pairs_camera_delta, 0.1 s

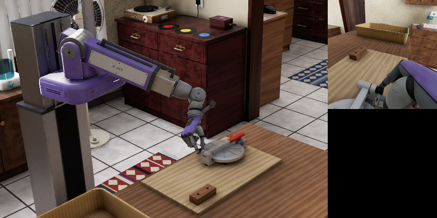R 147 164 2013, 40 92 -1, -73 31 -61, 0, tips 15 37 122, 16 65 123, 7 32 70, -8 28 65, -17 31 56. Base. Camera 1054, -4 -91 -41

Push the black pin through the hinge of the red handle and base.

position x=+2 y=+1 z=-1 rotation rx=-0.1 ry=+0.0 rz=+0.0 thumb thumb_x=+1 thumb_y=+10 thumb_z=-4 index index_x=+1 index_y=-7 index_z=-1 middle middle_x=+0 middle_y=+0 middle_z=+0 ring ring_x=+0 ring_y=+0 ring_z=-2 little little_x=+0 little_y=+0 little_z=+1 | base forward=+0 left=+0 turn_left=+0.0
